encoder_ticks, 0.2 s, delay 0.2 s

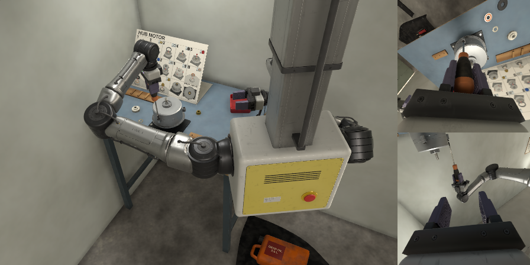R joints 47 27 -56 111 110 -33 -48, 452 63 1008, -3 100 0, -100 -3 0, 56. L joints 96 65 -79 99 95 -106 -31, 497 409 1075, 0 0 -100, 91 41 0, 29. Torso joints 272. Base. Camera -668 272 1922, 72 -3 -69, -8 -100 -4
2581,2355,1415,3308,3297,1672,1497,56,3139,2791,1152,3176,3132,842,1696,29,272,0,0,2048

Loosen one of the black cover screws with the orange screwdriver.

2580,2355,1415,3307,3297,1671,1495,56,3125,2783,1169,3168,3124,836,1055,23,273,0,0,2048
